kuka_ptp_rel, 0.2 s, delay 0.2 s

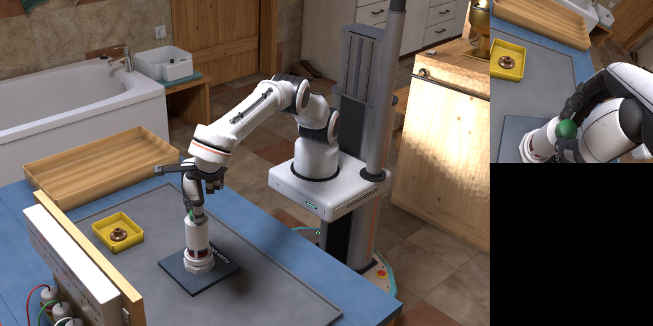R joints -23 47 42 -99 162 60, 662 145 192, 1 0 -100, -45 -90 0, 28, tips 21 42 177, 34 91 178, 9 91 178, -14 61 79, -31 59 72. Torso joints 374. Base. Camera 1261 1040 972, -55 -66 -51, -76 65 0

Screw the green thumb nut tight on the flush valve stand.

PTP_REL {A1 -0.62, A2 -3.78, A3 6.22, A4 9.96, A5 -13.53, A6 7.60}
GRIP(33.6)
SET_thumb({thumb_x 0.2, thumb_y -2.1, thumb_z 0.3})
SET_index({index_x 0.6, index_y 2.3, index_z 0.3})
SET_middle({middle_x -0.4, middle_y 2.2, middle_z 0.4})
